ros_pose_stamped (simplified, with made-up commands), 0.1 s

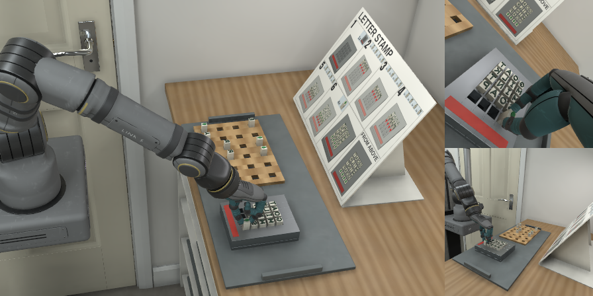R 485 -215 61, 0 1 -100, 100 -5 0, 3, tips 13 28 104, 14 49 105, 6 37 53. Base. Camera 232 -1017 913, 19 76 -63, 98 -22 3
pose: {position: {x: 0.4851, y: -0.2146, z: 0.0608}, orientation: {x: -0.725, y: -0.689, z: -0.003, w: 0.000}}
gripper: {position: 0.0026}
thumb: {thumb_x: 0.0127, thumb_y: 0.0279, thumb_z: 0.1045}
index: {index_x: 0.0135, index_y: 0.0490, index_z: 0.1054}
middle: {middle_x: 0.0059, middle_y: 0.0373, middle_z: 0.0531}
base: {forward: 0.0000, left: 0.0000, turn_left: 0.000}

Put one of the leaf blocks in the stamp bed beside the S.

pose: {position: {x: 0.4850, y: -0.2150, z: 0.0592}, orientation: {x: -0.725, y: -0.689, z: -0.003, w: 0.000}}
gripper: {position: 0.0013}
thumb: {thumb_x: 0.0132, thumb_y: 0.0274, thumb_z: 0.1045}
middle: {middle_x: 0.0058, middle_y: 0.0372, middle_z: 0.0537}
base: {forward: 0.0002, left: 0.0000, turn_left: 0.000}
